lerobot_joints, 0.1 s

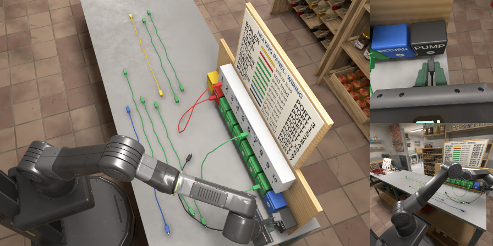R joints 37 62 35 26 55 -46, 725 -473 91, 61 0 -79, -1 -100 0, 13. Torso joints 409. Base. Camera 377 -622 1178, 18 49 -85, 94 -35 0
{"j1.pos": 37.0, "j2.pos": 61.6, "j3.pos": 34.5, "j4.pos": 26.1, "j5.pos": 55.1, "j6.pos": -45.9, "grip.pos": 12, "t1.pos": 408.5, "forward.pos": 0.0, "left.pos": 0.0, "turn_left.pos": 0.0}

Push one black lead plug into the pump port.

{"j1.pos": 36.6, "j2.pos": 62.6, "j3.pos": 32.5, "j4.pos": 25.6, "j5.pos": 55.7, "j6.pos": -44.9, "grip.pos": 0, "t1.pos": 408.6, "forward.pos": 0.0, "left.pos": 0.0, "turn_left.pos": 0.0}
